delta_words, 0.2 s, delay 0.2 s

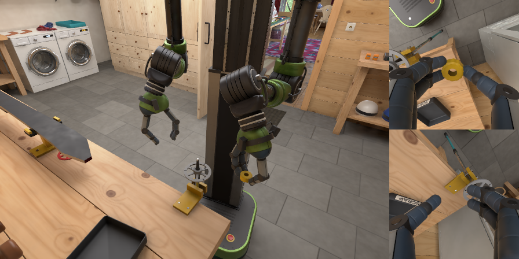R -96 416 573, 24 94 -23, 92 -14 35, 38, tips 0 -28 146, 12 27 147, -12 27 147. L 139 417 406, 0 100 1, 49 1 -87, 22, tips 0 20 144, 12 -19 146, -12 -20 146. Base. Camera 612, 0 56 83, 100 0 0

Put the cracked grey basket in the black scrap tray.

R right 101 down 15 near 52 tipnear 9 ccw 16 tipright 5 open 1t500500500i500500500m500500500 L right 54 up 1 near 46 ccw 2 close 15t500490497i500508498m500510496 B500500500
